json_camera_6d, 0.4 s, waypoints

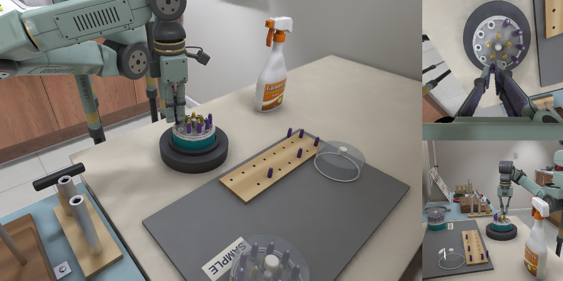R -87 -67 649, -2 80 60, 34 57 -75, 9. Base. Camera 456, 2 -80 -60
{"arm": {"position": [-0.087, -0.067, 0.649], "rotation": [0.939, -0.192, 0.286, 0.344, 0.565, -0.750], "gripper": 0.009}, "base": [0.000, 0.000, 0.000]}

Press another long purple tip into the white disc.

{"arm": {"position": [-0.087, -0.060, 0.653], "rotation": [0.938, -0.189, 0.289, 0.345, 0.567, -0.748], "gripper": 0.000}, "base": [0.000, 0.000, 0.000]}
